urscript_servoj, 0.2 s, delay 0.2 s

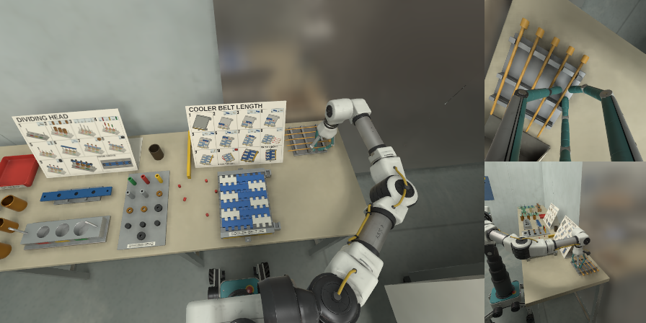R joints 79 53 -74 58 -100 86 3, 657 -436 25, 6 0 -100, -100 -2 -6, 16, tips 0 -14 200, 13 7 199, -12 7 199. Torso joints 365. Base. Head -6 60. Camera 70 -17 993, 49 -4 -87, -10 -99 -1
servoj([1.3753, 0.9177, -1.2978, 1.0040, -1.7441, 1.5085, 0.0488])
rq_move(232)
set_thumb([0.000, -0.014, 0.200])
set_index([0.013, 0.007, 0.199])
set_middle([-0.012, 0.007, 0.199])
set_torso([0.365])
set_base([0.000, 0.000, 0.0000])
set_head([-0.1003, 1.0504])

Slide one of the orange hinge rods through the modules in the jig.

rq_move(248)
set_thumb([0.000, -0.010, 0.200])
set_index([0.010, 0.005, 0.200])
set_middle([-0.005, 0.003, 0.200])
set_base([0.000, 0.000, -0.0001])
